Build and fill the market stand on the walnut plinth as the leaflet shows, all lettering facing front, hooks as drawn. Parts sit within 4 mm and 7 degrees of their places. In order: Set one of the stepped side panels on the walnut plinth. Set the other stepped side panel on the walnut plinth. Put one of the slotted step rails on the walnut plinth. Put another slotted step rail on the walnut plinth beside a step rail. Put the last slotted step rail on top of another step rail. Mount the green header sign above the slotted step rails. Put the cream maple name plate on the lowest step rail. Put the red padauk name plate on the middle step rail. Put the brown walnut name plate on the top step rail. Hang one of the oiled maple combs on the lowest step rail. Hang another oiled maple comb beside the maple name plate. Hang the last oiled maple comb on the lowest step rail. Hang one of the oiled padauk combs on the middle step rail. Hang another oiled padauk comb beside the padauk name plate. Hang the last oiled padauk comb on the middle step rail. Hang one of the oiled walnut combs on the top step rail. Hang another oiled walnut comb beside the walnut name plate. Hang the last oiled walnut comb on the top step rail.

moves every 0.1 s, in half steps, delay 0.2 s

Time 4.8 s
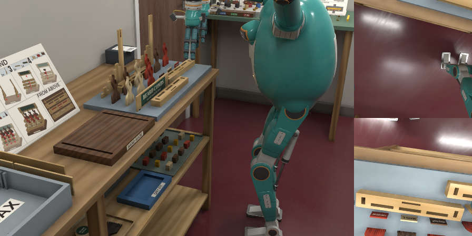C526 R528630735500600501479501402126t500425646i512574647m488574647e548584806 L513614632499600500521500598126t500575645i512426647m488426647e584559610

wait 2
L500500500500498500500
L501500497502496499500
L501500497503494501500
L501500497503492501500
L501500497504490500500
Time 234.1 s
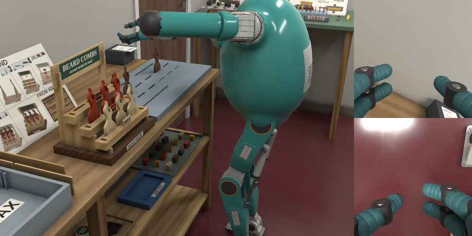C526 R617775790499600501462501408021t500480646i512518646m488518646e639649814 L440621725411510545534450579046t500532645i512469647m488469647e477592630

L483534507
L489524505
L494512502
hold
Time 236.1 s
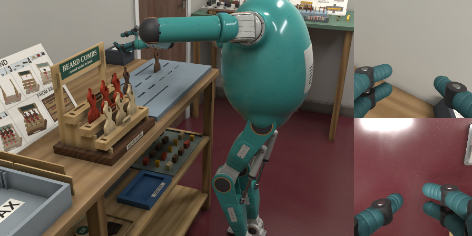C526 R617775786499600501462501408021t500480646i512518646m488518646e639649809 L436630723411511545534450579046t500532645i512469647m488469647e477597627

B484527499
B482530500
B481532500
B479534499
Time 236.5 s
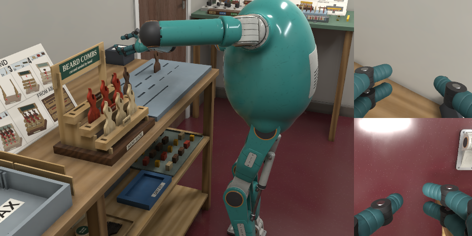C526 R619775772499600501461501408021t500480646i512518646m488518646e641649796 L438630709411511545534450579046t500532645i512469647m488469647e478597614

B478536499
B478537500
B478537500
B479536500
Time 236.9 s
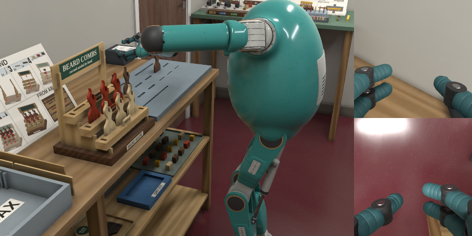C526 R622775754499600501461501408021t500480646i512518646m488518646e644649778 L441630691411510545534450579046t500532645i512469647m488469647e481597596

B479535499
B480533499
B481531499
B484528500
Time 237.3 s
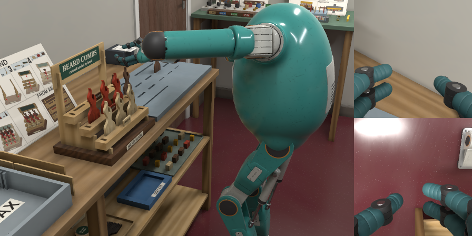C526 R625775736499600502461501408021t500480646i512518646m488518646e647649760 L443630674412510545535450579046t500532645i512469647m488469647e483597579

B486524500
B488520500
B490516500
B493512500
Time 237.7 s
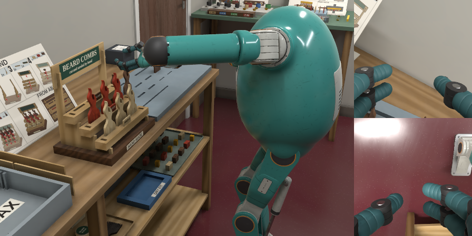C526 R626775723499600502461501408021t500480646i512518646m488518646e649649747 L445630661412511545535449579046t500532645i512469647m488469647e485597566

B496507500
hold
hold
hold
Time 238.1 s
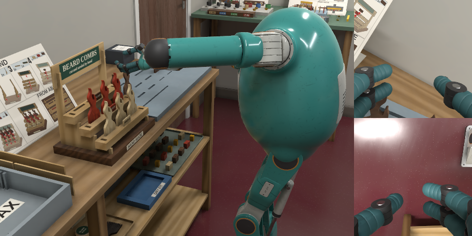C526 R627775719499600502461501408021t500480646i512518646m488518646e649649743 L445630657412510545535449579046t500532645i512469647m488469647e485597562

hold
hold
L501506497
L502522499
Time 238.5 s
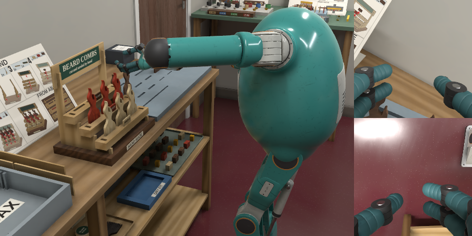C526 R627775720499600501461501408021t500480646i512518646m488518646e649649743 L445630657412510545535450579046t500532645i512469647m488469647e485597562

L500552500
L497574499
L499584498
L500580500500502500500
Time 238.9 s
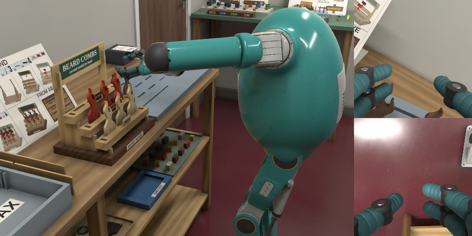C526 R627775720499600501461501408021t500480646i512518646m488518646e649649743 L445640657411511545534450579046t500532645i512469647m488469647e485603563

L500560500
L500538500
L500520500
hold
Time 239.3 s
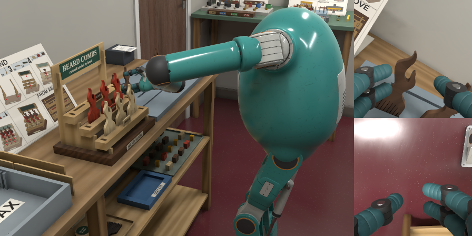C526 R627775720499600501461501408021t500480646i512518646m488518646e649649743 L445653657412510546535450579046t500532645i512469647m488469647e486612565

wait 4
L500502500
L500504500
hold
hold
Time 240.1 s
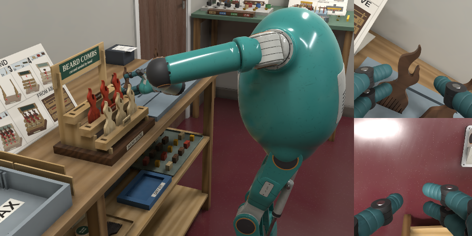C526 R627775720499600501461501408021t500480646i512518646m488518646e649649743 L445654657412511546535450579046t500532645i512469647m488469647e486613565

hold
L493502503498498501500
L483506505497496499500
L472508510
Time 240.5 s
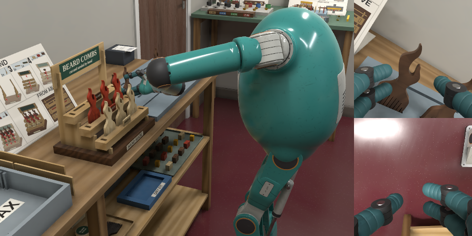C526 R627775720499600501461501408021t500480646i512518646m488518646e649649743 L444655657412511545535450579046t500532645i512469647m488469647e486613566

L465510515
L469508515
L478506509
L489502505
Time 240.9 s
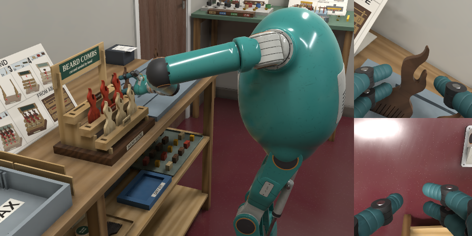C526 R627775720499600501461501408021t500480646i512518646m488518646e649649743 L438657660411512544533450580046t500532645i512469647m488469647e486614569

hold
L500500500
Lt500496500i500505500m500505500
Lt500495500m500506500
Lt500495500i500505500m500506500
